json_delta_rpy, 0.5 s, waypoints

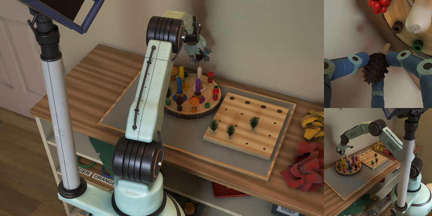R 711 124 154, 49 1 -87, -38 91 -20, 25, tips 0 -21 146, 17 10 146, -18 10 146. Base. Camera -690 -456 1258, 64 35 -68, 45 -89 -4

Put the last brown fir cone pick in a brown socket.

{"arm": {"position": {"x": 0.0, "y": -0.2, "z": -34.0}, "rotation": {"roll": -0.5, "pitch": 1.9, "yaw": 0.2}, "grip": 0.08, "thumb": {"thumb_x": 0.0, "thumb_y": 7.2, "thumb_z": -3.2}, "index": {"index_x": -8.1, "index_y": -5.0, "index_z": -4.2}, "middle": {"middle_x": 9.0, "middle_y": -6.0, "middle_z": -4.0}}}
